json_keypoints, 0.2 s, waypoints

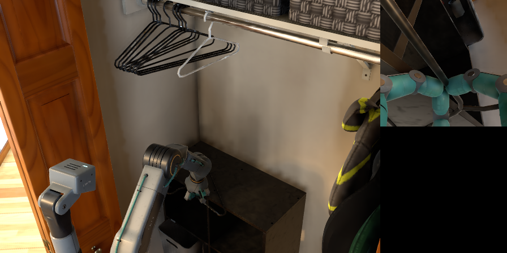R 304 -579 908, 32 -20 -93, 84 52 18, 2, tips 0 -9 130, 10 6 131, -7 0 131. Camera -693 402 2158, 60 -59 -54, -72 -69 -5
{"arm": {"points": [265.4, -554.5, 1018.6, 294.7, -584.7, 905.6, 313.3, -573.1, 909.5], "thumb": [0.0, -9.4, 130.2], "index": [9.9, 5.7, 131.1], "middle": [-6.6, 0.1, 130.9]}}

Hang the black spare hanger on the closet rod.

{"arm": {"points": [264.5, -556.1, 1025.7, 294.8, -585.7, 912.9, 311.5, -575.3, 916.5], "thumb": [0.0, 0.3, 122.8], "index": [-6.1, -3.3, 118.1], "middle": [9.6, -5.4, 116.1]}}
